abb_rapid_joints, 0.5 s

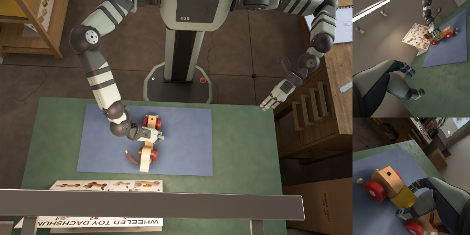R joints 105 31 40 78 15 -40 -108, 536 -160 57, -3 -1 -100, 7 100 -2, 58, tips 13 4 105, 20 74 105, 6 74 105, -9 35 52. L joints 145 102 43 126 46 -8 -98, 426 287 184, 24 -23 -94, -72 61 -33, 42, tips 13 -12 105, 20 -67 105, 6 -66 105, -8 -34 56. Torso joints 790. Base. Camera 793 -115 1065, -32 6 -95, -1 100 6
T_ROB_R: MoveAbsJ [105.2,31.4,40.2,77.8,15.0,-40.0,-108.4], vmax, fine, tool0;
T_ROB_R: g_MoveTo 57.6;
T_ROB_R: Set_thumb [13.1,3.7,104.9];
T_ROB_R: Set_index [20.4,74.0,105.3];
T_ROB_R: Set_middle [5.8,73.9,105.4];
T_ROB_R: Set_ring [-8.9,34.9,51.7];
T_ROB_L: MoveAbsJ [145.1,101.9,43.0,126.4,46.2,-8.2,-98.1], vmax, fine, tool0;
T_ROB_L: g_MoveTo 42.3;
T_ROB_L: Set_thumb [12.8,-11.6,104.6];
T_ROB_L: Set_index [20.4,-66.8,105.3];
T_ROB_L: Set_middle [5.5,-66.3,104.9];
T_ROB_L: Set_ring [-8.3,-33.7,55.6];
Set_torso [790.2];
Set_base [0.0,0.0,0.0];

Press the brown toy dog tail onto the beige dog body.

T_ROB_R: MoveAbsJ [106.8,31.7,40.2,78.8,15.6,-40.4,-107.8], vmax, fine, tool0;
T_ROB_R: g_MoveTo 58.1;
T_ROB_R: Set_thumb [12.9,3.8,105.0];
T_ROB_R: Set_index [19.6,74.8,105.4];
T_ROB_R: Set_middle [5.7,74.0,105.4];
T_ROB_R: Set_ring [-8.1,34.1,54.9];
T_ROB_L: MoveAbsJ [145.1,101.9,43.0,126.4,46.3,-8.2,-98.2], vmax, fine, tool0;
T_ROB_L: g_MoveTo 42.1;
T_ROB_L: Set_thumb [12.9,-11.7,104.6];
T_ROB_L: Set_index [20.7,-66.6,105.3];
T_ROB_L: Set_middle [5.6,-66.2,104.8];
T_ROB_L: Set_ring [-8.3,-33.3,55.4];
